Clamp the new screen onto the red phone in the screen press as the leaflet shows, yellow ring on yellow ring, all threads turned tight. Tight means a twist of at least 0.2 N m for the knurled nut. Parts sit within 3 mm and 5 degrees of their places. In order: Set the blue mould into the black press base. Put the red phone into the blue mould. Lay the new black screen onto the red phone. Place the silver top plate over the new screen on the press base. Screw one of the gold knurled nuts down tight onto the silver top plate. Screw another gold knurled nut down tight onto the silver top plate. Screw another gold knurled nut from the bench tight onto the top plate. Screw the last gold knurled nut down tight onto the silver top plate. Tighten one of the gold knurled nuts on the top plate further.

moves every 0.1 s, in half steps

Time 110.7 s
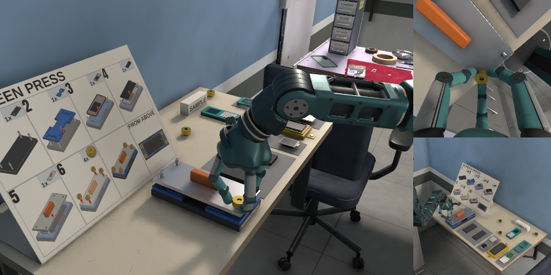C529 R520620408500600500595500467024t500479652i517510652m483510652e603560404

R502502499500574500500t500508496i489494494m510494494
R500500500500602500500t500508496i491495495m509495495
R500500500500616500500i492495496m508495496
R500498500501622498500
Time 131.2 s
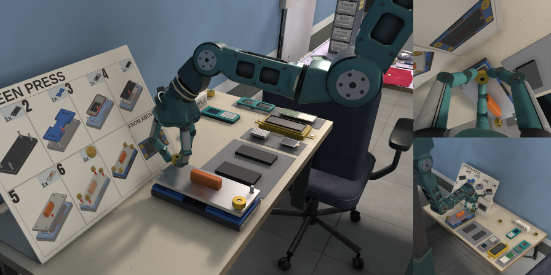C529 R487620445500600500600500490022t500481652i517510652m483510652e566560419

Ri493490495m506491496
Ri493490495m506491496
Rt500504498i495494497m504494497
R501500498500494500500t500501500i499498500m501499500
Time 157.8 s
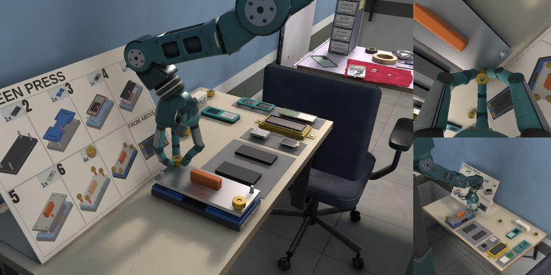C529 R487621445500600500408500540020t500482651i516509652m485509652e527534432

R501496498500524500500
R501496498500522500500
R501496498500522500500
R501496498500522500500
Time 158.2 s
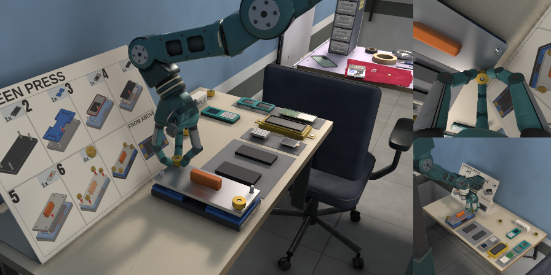C529 R487621445500600500417500555020t500482651i516509652m485509652e529535433

R501496498499522502500
R501496498499520502500
R501496498500520500500
R499496498500522500500t500525485i467480473m533480472
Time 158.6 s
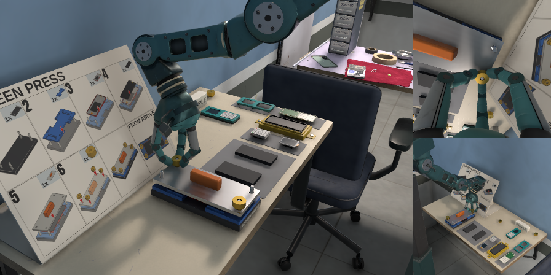C529 R487621445500600500426500567020t500482651i516509652m485509652e531537434

R501496498500522500500
R501496498499522502500
R501496498499534502500
R500496500500552500500
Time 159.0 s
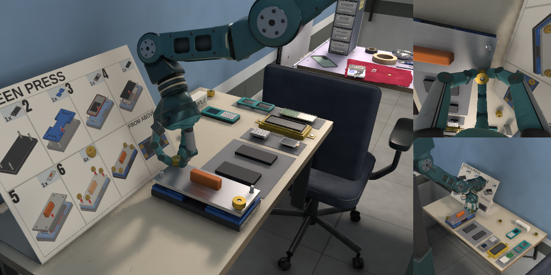C529 R487621445500600500440500580020t500482651i516509652m485509652e534539434

R498496499500564500500
R500496500499566502500
R501496498499566502500
R501496498499566502500
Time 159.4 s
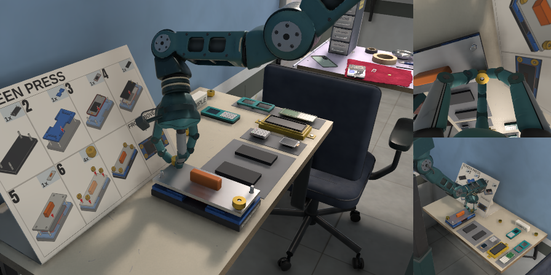C529 R487621445500600500481500598020t500482651i516509652m485509652e541545434

R499496498500556500500
R499496498500538500500
R501496498499526502500
R500496500499522502500
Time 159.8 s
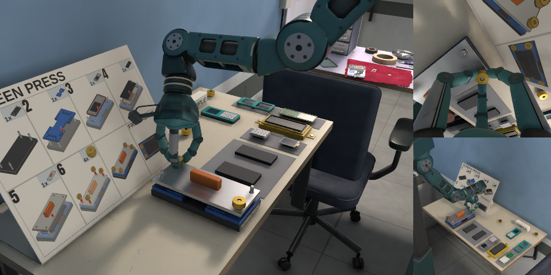C529 R487621445500600500511500599020t500482651i516509652m485509652e547549432

R500496500500524500500
R499496498500524500500
R501496498500524500500
R500496500500522500500i467480473m533480472
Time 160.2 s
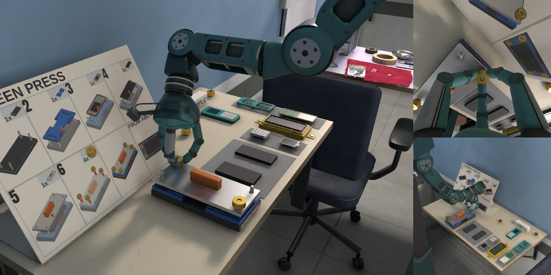C529 R487621445500600500527500596020t500482651i516509652m485509652e549551431

R500496500500522500500i467480473m533480472
R501500498500498500500i467480473m533480472
Ri467480473m533480471
Ri467480473m533480472
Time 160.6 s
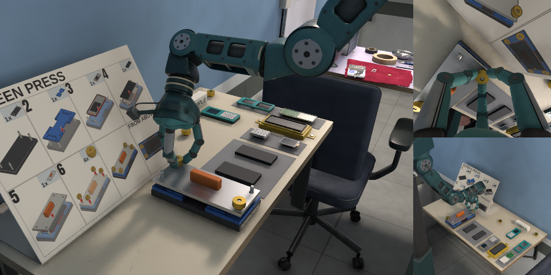C529 R487621445500600500529500596019t500482651i516509652m485509652e550551431

R501498498500500500500i467480473m533480472
Ri467480473m533480472
Ri467480473m533480472
R501496498500508500500i467480473m533480472
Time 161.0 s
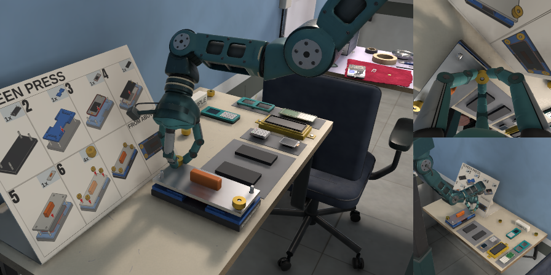C529 R487621445500600500529500596019t500482651i516509652m485509652e550551431

R501496498500518500500i467480473m533480472
R501496498500530500500i467480473m533479472
R501496498500540500500i467480473m533479472
R501496498500544500500i467480473m533479471
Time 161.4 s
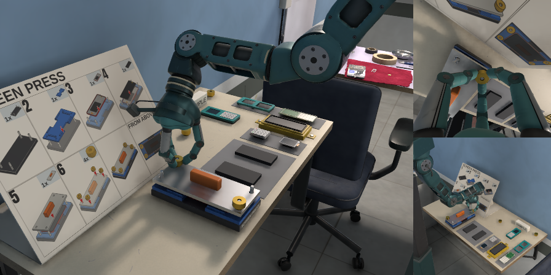C529 R487621445500600500549500587020t500482651i516509652m485509652e553553429

R501496498500546500500i467480473m533479472
R501496498500548500500i467480473m533479472
R501496498500548500500i467479473m533479472
R501496498499548502500i467479472m533479471
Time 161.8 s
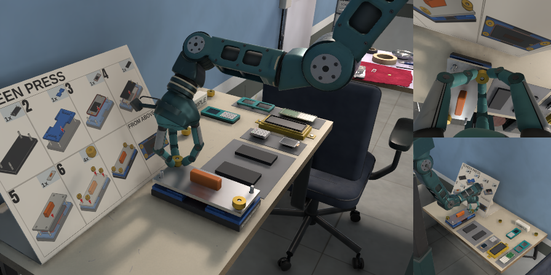C529 R487621445501600500573500569020t500482651i516509652m485509652e558556427

R501496498501546502500i467479472m533479471
R501496498500532500500i467479472m533479471
R501496498500514500500i467479472m533479471
Ri466479472m531480473
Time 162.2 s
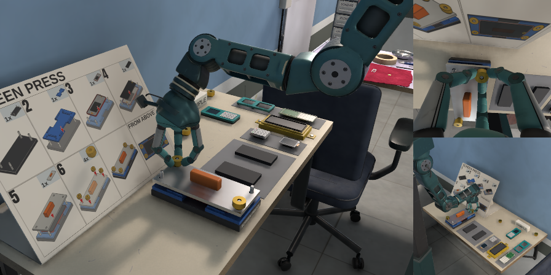C529 R488621445500600500583500556020t500480652i516509652m487508651e561558425

Ri467479473m530481475
R498500499500500500500i467479473m529481475
Ri467479473m529481475
Ri467479473m529481475
Ri468478473m529481475
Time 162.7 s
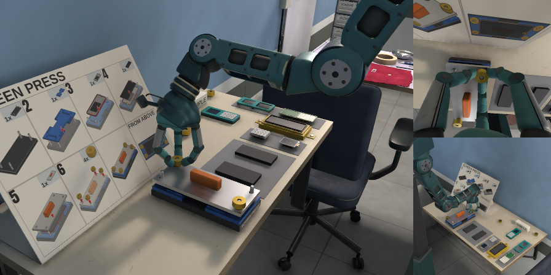C529 R488621445500600500582500557020t500480652i516509652m487508651e561558425

Rt500524487i471481478m526483479
R498498499t500510496i487491493m512492493
R494496498500504500500t500499500i500500501m500500501
R495494496t500499500i501500500m499500500
Rt500498499i501501499m499501499
Rt500498500i501500499m499500499
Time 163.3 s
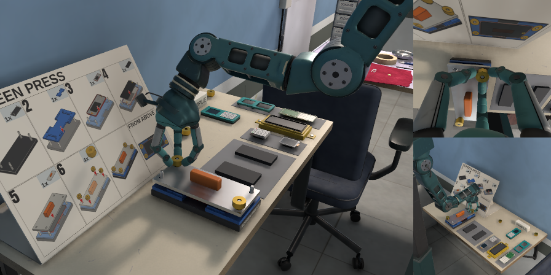C529 R488620444500600500583500555025t500478652i519511653m484509652e561558424

Rt500495500i502501499m497502499
Rt500497501i504502499m494503500
Rt500497501i504502500m493504501
Rm495503501
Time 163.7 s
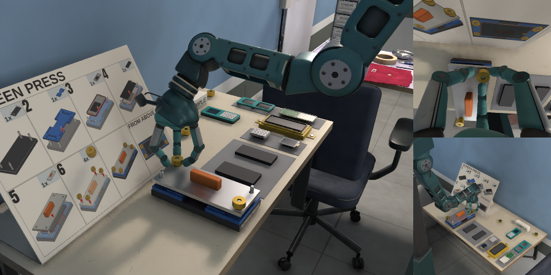C529 R487620444500600500583500555034t500474652i522513652m479512651e561558424

Ri501501500m498501501
hold
hold
R500486500
R500470500
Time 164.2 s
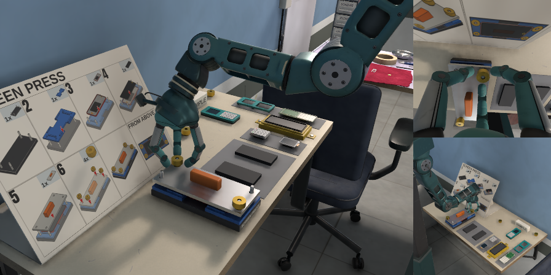C529 R487620444500600500583500555037t500473653i523514652m477513652e561558424

R500460500
R502460501
R502470501
hold
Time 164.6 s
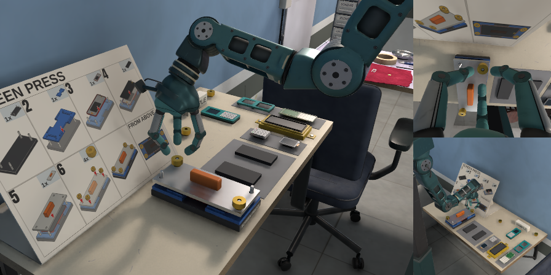C529 R488612444500600500583500555037t500473653i523514652m477513652e561558424

hold
hold
B500500497
B502500485
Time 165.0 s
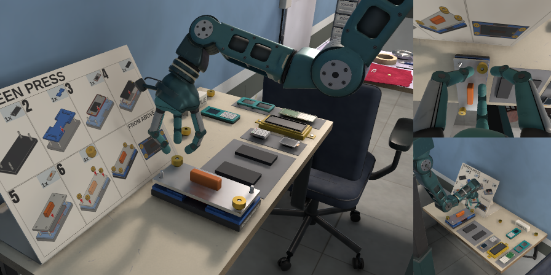C529 R488611445500600500584500555037t500473653i523514652m477513652e561558424

B505500466
R499500504500502500500 B508500448
B509500438
B509500438
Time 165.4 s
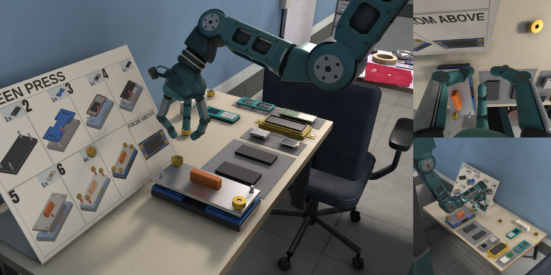C529 R491611463500600500591500541037t500473653i523514652m477513652e561558431

B507500446
B505500462
B502500482
R501498496
